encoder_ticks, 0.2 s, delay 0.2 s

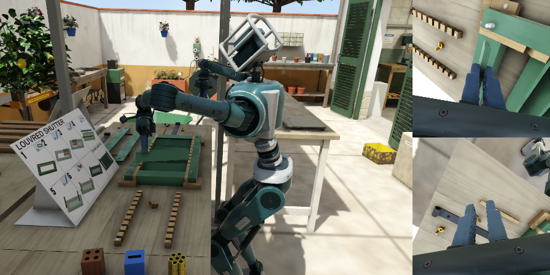R joints 103 78 -82 111 100 -108 -25, 377 -379 186, 0 0 -100, -87 50 0, 16. L joints 115 43 -121 103 -82 108 70, 410 314 116, -24 52 -82, 22 -80 -56, 7. Torso joints 352. Base. Camera -117 1287 569, 25 -91 -34, -96 -28 3
3218,2931,1113,3312,3190,820,1768,16,3352,2537,677,3224,1113,3271,2850,7,352,0,0,2048

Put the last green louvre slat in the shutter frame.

3217,2932,1113,3312,3190,821,1768,16,3297,2346,655,3107,1170,3263,2908,0,353,0,0,2048
